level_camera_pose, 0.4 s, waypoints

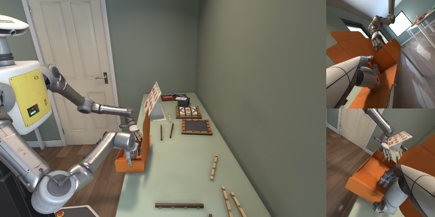R -193 666 827, 0 100 0, 10 0 99, 52, tips 13 17 134, 25 86 135, 6 85 134, -12 109 131. L -214 751 1118, 25 85 -45, -31 52 80, 54, tips 29 -91 95, 26 -157 103, 4 -166 110, -20 -161 100. Base. Camera 1524, -1 39 92, 100 2 0
R452666457500600500510500599052t500500500i500500500m500500500r500500500 L446688529525585455469552580054t500500500i500500500m500500500r500500500 B500500500

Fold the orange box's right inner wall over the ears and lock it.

R452670458500600499510501600043t501505500i500492500m500501501r500490500 L446689529525586456469550581052t500500502i503501501r499502503
